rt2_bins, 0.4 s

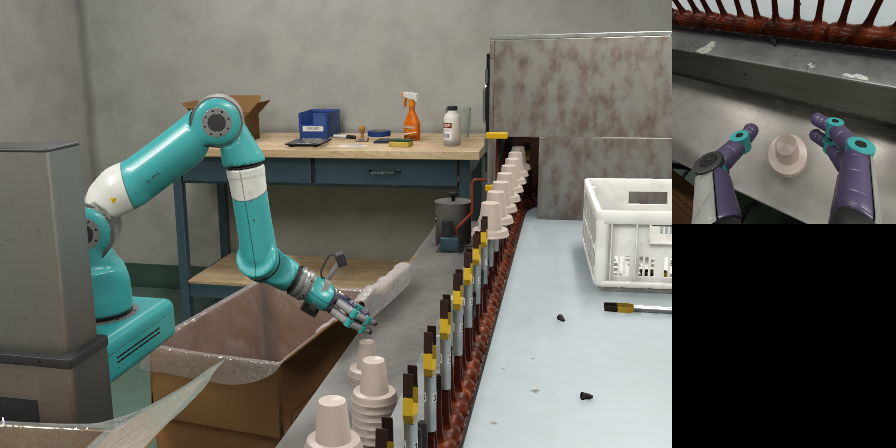R 237 -457 123, 31 -78 -54, -94 -35 -2, 52, tips 0 -34 122, 10 33 123, -10 33 123. Camera -1197 -815 635, 94 27 -22, 27 -96 -3

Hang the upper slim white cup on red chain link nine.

0 128 128 126 127 130 129 127 128 128 128 128 128 128 128 128 128
